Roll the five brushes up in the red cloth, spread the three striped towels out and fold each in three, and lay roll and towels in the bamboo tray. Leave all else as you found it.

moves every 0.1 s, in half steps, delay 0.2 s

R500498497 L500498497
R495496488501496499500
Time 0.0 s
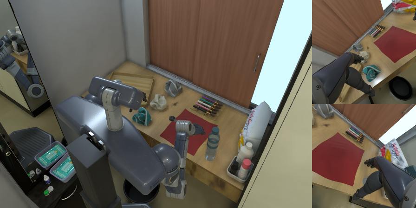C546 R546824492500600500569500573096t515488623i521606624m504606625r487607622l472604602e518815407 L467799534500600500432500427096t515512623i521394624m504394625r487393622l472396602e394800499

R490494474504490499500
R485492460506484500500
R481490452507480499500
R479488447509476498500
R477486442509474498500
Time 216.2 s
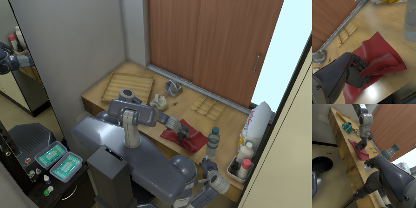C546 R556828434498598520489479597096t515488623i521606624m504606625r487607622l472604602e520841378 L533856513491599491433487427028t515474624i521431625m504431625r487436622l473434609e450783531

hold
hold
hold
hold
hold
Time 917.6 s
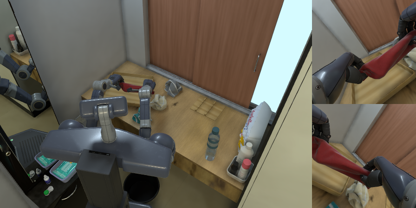C546 R476816586499591541513459590000t517546622i521559625m504557624r487555622l472556609e477821475 L432817598524591535469541414000t515457623i521443625m504445625r488449622l472446609e394824495

B501506516
B501506515
B501506514
B501505512
B501504510
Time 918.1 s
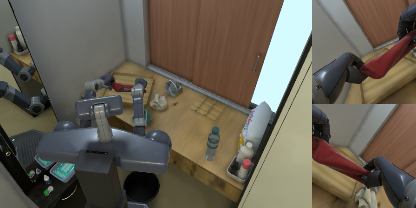C546 R462816589497591541508459591000t517546622i521559625m504557624r487555622l472556609e470821477 L418817597522591536474541413000t515457623i521443625m504445625r488449622l472446609e386824493

B500503508
B500502505
hold
hold
hold
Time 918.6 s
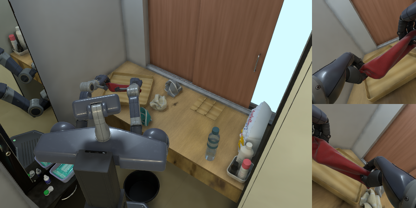C546 R456816589496591541506459591000t517546622i521559625m504557624r487555622l472556609e467821479 L411817597521591537476541412000t515457623i521443625m504445625r488449622l472446609e383824492

hold
hold
R501498504 L501498504
R502498514503500500500 L502496514503500500500
R505496523 L505496523
R506496527503500500500 L506498527504500499500
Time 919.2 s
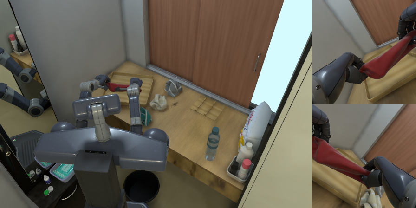C546 R457816591495591541506459591000t517546622i521559625m504557624r487555622l472556609e467821479 L412817598521590537476541412000t515457623i521443625m504445625r488449622l472446609e383824493

R504496529 L504498529
R503498527503500500500 L504496529504500499500
R503496527506500500500 L503496527
R503496527 L504496526503498500500
R505498523503500500500 L505496523504498499500
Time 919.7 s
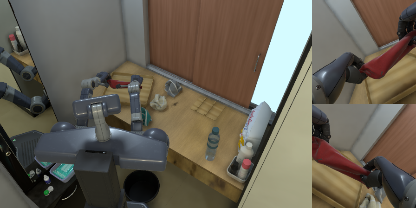C546 R457816599496590543506457590000t517546622i521559625m504557624r487555622l472556609e468816484 L413817607522589539476544413000t515457623i521443625m504445625r488449622l472446609e384819497

R505498517503500500500 L505496517
L503498506
hold
R500498497 L500498497
hold
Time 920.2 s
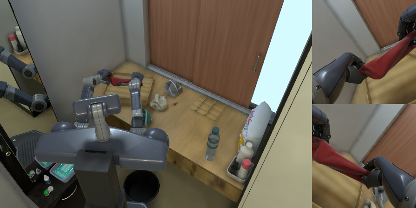C546 R458816604496589545506455589000t517546622i521559625m504557624r487555622l472556609e469814486 L413817612523588541477546414000t515457623i521443625m504445625r488449622l472446609e385817499

hold
hold
R502504496e500506503 L502504496e500504503
R502518496e500518503 L502518496e500518503
R500534497e500532503 L500534497e500532503
R501546499e501540501 L501546499e501540501
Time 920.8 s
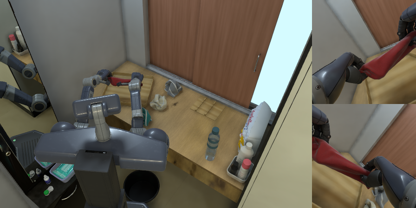C546 R458817604496589545506455589000t517546622i521559625m504557624r487555622l472556609e468816486 L413818612522588541477546414000t515457623i521443625m504445625r488449622l472446609e385819499

R501550499e503544500 L501550499e500542500
R501544499e501542501 L501544499e501540501
R502540496e501540501 L500540497e501540501
R502536496e500538503 L502536496e500538503
R500538497e500538503 L502536496e500538503
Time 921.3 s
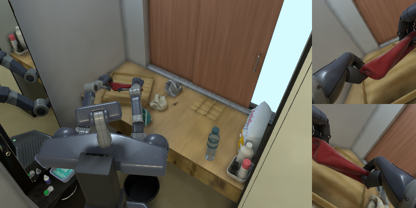C546 R458829604496589545506455589000t517546622i521559625m504557624r487555622l472556609e469826486 L413830612523588541477546414000t515457623i521443625m504445625r488449622l472446609e385829499

R501540499e500538503 L500540497e501538501
R501540499e501538501 L501538499e501538501
R500536497e501538501 L501536499e500536503
R502528496e501536504 L500528497e500534506
R503514497e500524506 L500516497e500524506
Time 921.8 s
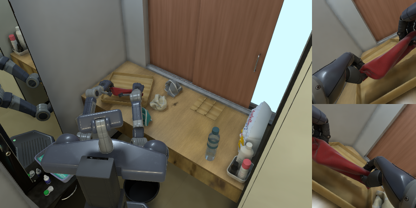C546 R458842604496589545506455589000t517546622i521559625m504557624r487555622l472556609e469839486 L413842612523588541477546414000t515457623i521443625m504445625r488449622l472446609e385843499

R501502499
hold
L502496496
hold
hold
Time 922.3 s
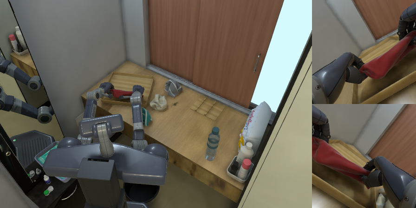C546 R458844604496589545506455589000t517546622i521559625m504557624r487555622l472556609e468843487 L413845612523588541477546414000t515457623i521443625m504445625r488449622l472446609e384846500

hold
hold
R503504500503500500500 L501504501
R503512503 L503510506503500500500
R502514509503500500500 L504512510504500499500
R505512514504500499500 L504514513504500499500
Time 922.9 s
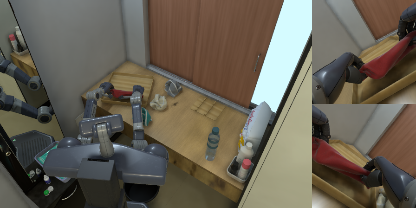C546 R458845605496589546506454589000t517546622i521559625m504557624r487555622l472556609e469843486 L413846612523588541477546414000t515457623i521443625m504445625r488449622l472446609e385846499

R505510517506500500500 L505510517504500499500
R505510517 L506508519504500499500
R505508520503500500500 L505506520504500499500
R506504522506500500500 L503506521504500499500
R506504524506500500500 L505504523504500499500
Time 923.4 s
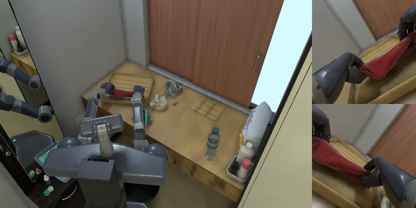C546 R459849610496587549506451587000t517546622i521559625m504557624r487555622l472556609e470841488 L414850618524586545478550416000t515457623i521443625m504445625r488449622l472446609e386844501

R506504524504500499500 L507504523504500499500
R506502524504500499500 L506502524
R506502522 L505502523504500499500
R506502522504500502500 L505502520
R505504520506500500500 L505504520504500499500
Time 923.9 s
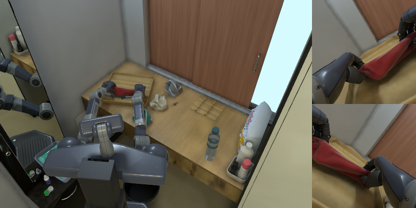C546 R460851617496585552505448585000t517546622i521559625m504557624r487555622l472556609e472836493 L416851625525585547478552418000t515457623i521443625m504445625r488449622l472446609e387839505

R505506517504500499500 L505504520
R505506517504500499500 L505506517504498499500
R506508516506500500500 L505506517506498500500
R505508514 L503506516
R505508512503500500500 L502506511504500499500
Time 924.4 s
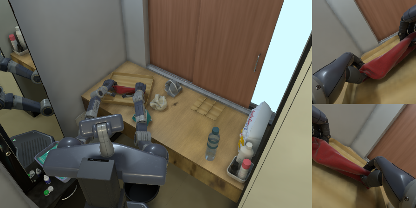C546 R461853624497583555505445583000t517546622i521559625m504557624r487555622l472556609e474831496 L417853631526582550479556420000t515457623i521443625m504445625r488449622l472446609e389833509

R504508507503500500500 L503504506
Rt500508497i499491497m500499500 L503502500
Rt500502499i499493498m500501501
Rt499498501i500495499m500502501 L502498496
Rr500499500l500499500
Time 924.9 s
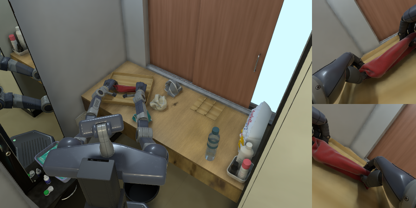C546 R462854627496582558505443582000t517546622i521560625m504556624r487555622l472556609e476828499 L417855635526581552479558421000t515457623i521443625m504445625r488449622l472446609e390829510

hold
R502502496t500502499
Rt500504499i499494499m500499500
Rt500505498i499493498 L500496494
Rt500506498m500498500 L499496493
